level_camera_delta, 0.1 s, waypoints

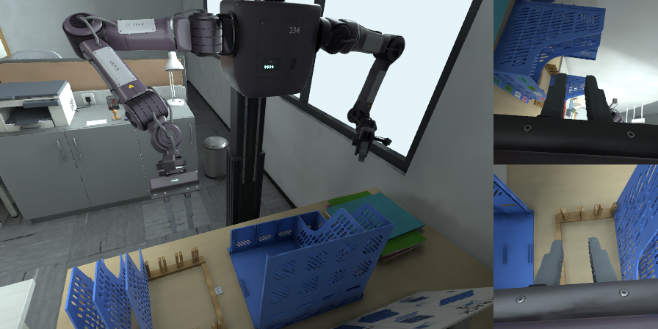R -134 443 435, 21 82 -54, -93 1 -36, 28. L 455 461 835, -39 14 -91, -6 -99 -13, 20. Base. Camera 728, 2 53 85, 100 -4 0

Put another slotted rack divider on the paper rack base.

R433504464501500500500 L500500500500500501500 B500500500
